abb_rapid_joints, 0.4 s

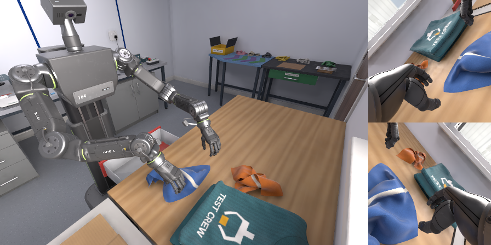R joints 52 11 -54 67 29 -62 27, 649 -29 862, 1 0 -100, 95 30 1, 40, tips 13 13 104, 18 66 105, 3 66 105, -11 66 102, -23 68 92. L joints 42 27 -34 74 39 -63 4, 648 207 861, 0 0 -100, -95 30 0, 40, tips 12 -13 105, 18 -66 105, 3 -66 105, -11 -66 102, -23 -68 91. Torso joints 741. Base. Camera 964 -322 1412, -55 64 -54, 77 64 -3
T_ROB_R: MoveAbsJ [52.3,11.1,-53.5,67.2,29.1,-62.4,26.6], vmax, fine, tool0;
T_ROB_R: g_MoveTo 40.3;
T_ROB_R: Set_thumb [12.6,12.8,104.4];
T_ROB_R: Set_index [17.6,65.7,105.1];
T_ROB_R: Set_middle [3.3,65.7,105.5];
T_ROB_R: Set_ring [-10.9,66.2,101.9];
T_ROB_R: Set_little [-23.2,68.1,92.1];
T_ROB_L: MoveAbsJ [42.5,26.7,-34.0,73.9,38.8,-63.1,4.0], vmax, fine, tool0;
T_ROB_L: g_MoveTo 39.9;
T_ROB_L: Set_thumb [12.3,-13.2,104.5];
T_ROB_L: Set_index [17.7,-65.6,105.1];
T_ROB_L: Set_middle [3.5,-65.7,105.2];
T_ROB_L: Set_ring [-10.8,-66.2,101.8];
T_ROB_L: Set_little [-22.8,-68.0,91.5];
Set_torso [740.7];
Set_base [0.0,0.0,0.0];

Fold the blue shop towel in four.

T_ROB_R: MoveAbsJ [51.0,13.7,-52.5,70.5,28.3,-64.3,28.8], vmax, fine, tool0;
T_ROB_R: g_MoveTo 43.8;
T_ROB_R: Set_thumb [12.7,11.1,104.4];
T_ROB_R: Set_index [17.6,67.9,105.1];
T_ROB_R: Set_middle [3.3,67.3,105.4];
T_ROB_R: Set_ring [-10.9,67.5,101.9];
T_ROB_R: Set_little [-23.2,69.7,92.0];
T_ROB_L: MoveAbsJ [41.6,26.9,-33.7,75.8,36.5,-63.9,7.6], vmax, fine, tool0;
T_ROB_L: g_MoveTo 44.0;
T_ROB_L: Set_thumb [12.4,-11.6,104.5];
T_ROB_L: Set_index [17.7,-67.1,105.1];
T_ROB_L: Set_middle [3.4,-67.1,105.1];
T_ROB_L: Set_ring [-10.8,-67.9,101.9];
T_ROB_L: Set_little [-22.8,-69.4,91.4];
Set_base [-0.1,0.1,0.0];
